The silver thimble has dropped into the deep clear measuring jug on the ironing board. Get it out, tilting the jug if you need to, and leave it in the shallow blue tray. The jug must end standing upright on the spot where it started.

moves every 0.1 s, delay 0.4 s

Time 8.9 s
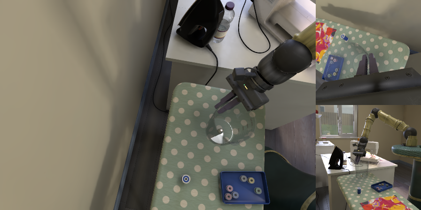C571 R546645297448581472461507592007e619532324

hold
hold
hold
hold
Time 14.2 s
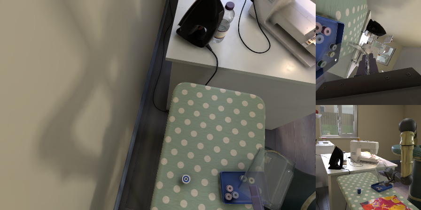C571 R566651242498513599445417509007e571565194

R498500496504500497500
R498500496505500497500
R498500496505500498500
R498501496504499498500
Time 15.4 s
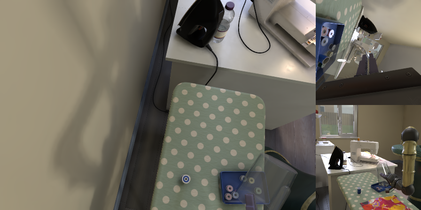C571 R563652237498493600437423494007e573578190

R504492508493500504500
R506489512489500505500
R508490515486500507500
R509492516484501508500
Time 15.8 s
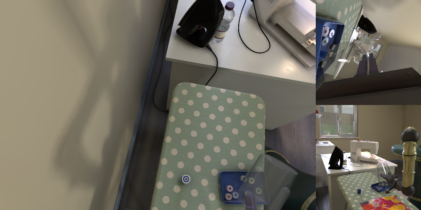C571 R563652237498493600436423493007e573579190

R508494516484501508500
R507492516484500508500
R505488517484500508500
R500485518484500508500
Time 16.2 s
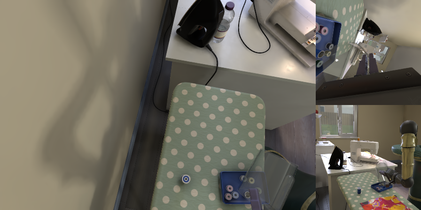C571 R566649242497509600443418506007e572565193

R495483519484499508500
R490484520484498507500
R488486521484498507500
R487488522484497507500
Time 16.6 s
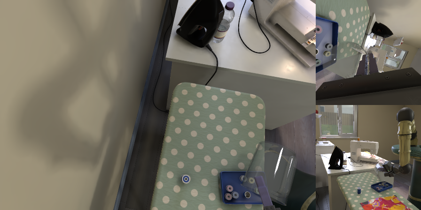C571 R568645249495533594454415527007e572547202

R486489522484496507500
R488491521484496507500
R489493521484496507500
R490494521484496507500
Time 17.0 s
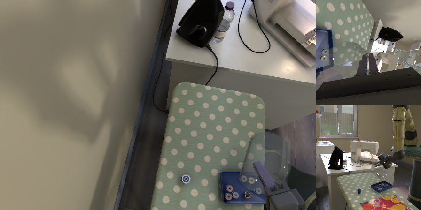C571 R565639257488555583463420547007e575528215

R492495521484496506500
R494496520483496506500
R495497520483496506500
R496498520483496505500
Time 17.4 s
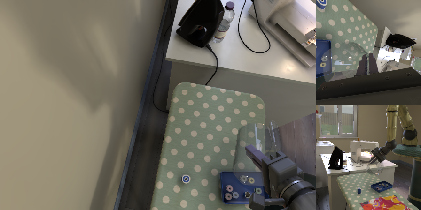C571 R559635267476571566468430564007e580515232

R496499519483496505500
R496500518483496505500e523497556
R496502517484496505500e524502556
R495506516484495505500e525510561
